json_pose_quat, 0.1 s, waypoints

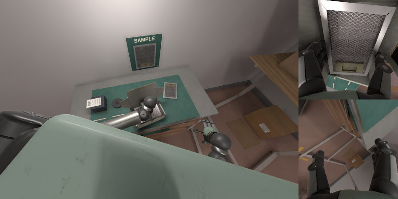R 368 -300 139, 44 -12 -89, 90 7 44, 126, tips 0 -75 145, 23 74 147, 0 74 147, -23 74 147. L 426 127 88, 18 15 -97, -75 -61 -24, 125, tips 0 81 142, 23 -62 147, 0 -62 147, -23 -62 146. Base. Head 16 60. Camera 116 18 826, 48 14 -86, 28 -96 0
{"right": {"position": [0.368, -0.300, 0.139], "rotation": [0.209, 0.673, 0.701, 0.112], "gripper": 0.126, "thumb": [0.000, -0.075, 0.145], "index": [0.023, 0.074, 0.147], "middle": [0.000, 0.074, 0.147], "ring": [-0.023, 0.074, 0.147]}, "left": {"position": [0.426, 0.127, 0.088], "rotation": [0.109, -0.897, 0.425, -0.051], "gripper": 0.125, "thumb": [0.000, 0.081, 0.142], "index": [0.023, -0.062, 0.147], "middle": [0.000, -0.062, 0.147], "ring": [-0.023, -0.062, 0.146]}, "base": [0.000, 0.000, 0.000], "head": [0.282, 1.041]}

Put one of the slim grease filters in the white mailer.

{"right": {"position": [0.368, -0.300, 0.138]}, "left": {"position": [0.426, 0.126, 0.078], "rotation": [0.116, -0.896, 0.425, -0.056], "gripper": 0.110, "thumb": [0.000, 0.061, 0.149], "index": [0.023, -0.052, 0.148], "middle": [0.000, -0.053, 0.149], "ring": [-0.023, -0.050, 0.148]}}
